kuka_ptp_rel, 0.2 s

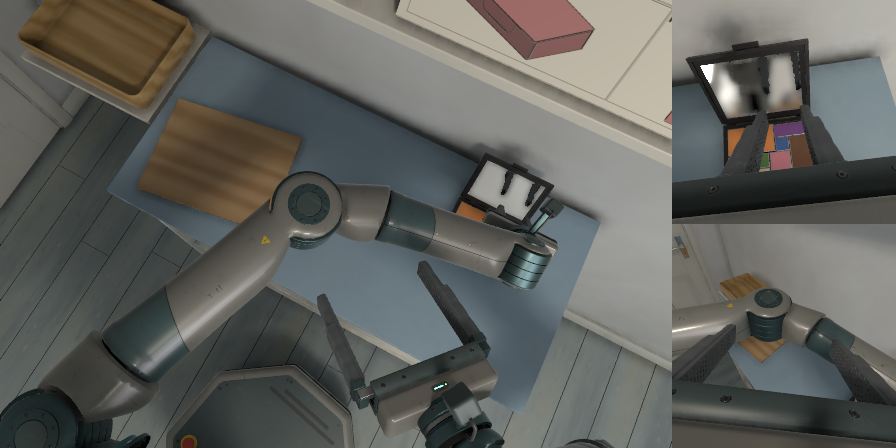R joints 75 20 -32 139 -106 90 50, 467 38 411, 39 81 -45, 85 -50 -17, 128. L joints 88 -2 -99 65 -123 76 86, 807 -72 71, 56 11 -82, 21 -98 0, 44. Torso joints 646. Base. Camera 368 23 1045, 20 17 -97, 64 -77 0

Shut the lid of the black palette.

R: PTP_REL {A1 -1.01, A2 0.22, A3 -0.26, A4 0.58, A5 -0.67, A6 -0.26, A7 -0.27}
L: PTP_REL {A1 0.99, A2 1.43, A3 -2.64, A4 4.56, A5 -7.13, A6 0.30, A7 5.63}
SET_torso({t1 7.0})
